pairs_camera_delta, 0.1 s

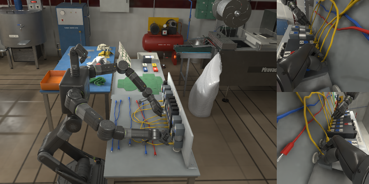R 203 356 1692, 63 67 40, -4 -48 87, 0, tips 15 34 125, 16 56 126, 6 43 72, -10 41 63, -21 40 57. L 190 194 2025, 63 67 39, -4 -48 88, 0, tips 16 -37 124, 16 -56 125, 6 -43 69, -10 -41 60, -21 -40 55. Base. Camera 1181, 3 -88 -48

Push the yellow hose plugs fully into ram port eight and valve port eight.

R: position x=+1 y=+0 z=-1 rotation rx=+0.0 ry=+0.1 rz=-0.1 grip=+13 thumb thumb_x=+0 thumb_y=-7 thumb_z=+0 index index_x=-1 index_y=+11 index_z=-2 middle middle_x=+0 middle_y=+0 middle_z=+2 ring ring_x=+0 ring_y=+0 ring_z=+1 little little_x=+0 little_y=+0 little_z=+1 | L: position x=+1 y=-1 z=-1 rotation rx=+0.0 ry=+0.1 rz=-0.1 grip=+15 thumb thumb_x=-1 thumb_y=+11 thumb_z=+0 index index_x=-1 index_y=-13 index_z=+0 middle middle_x=+0 middle_y=-1 middle_z=+2 ring ring_x=+0 ring_y=+1 ring_z=+4 little little_x=+0 little_y=+0 little_z=+4 | base forward=+0 left=+0 turn_left=+0.0
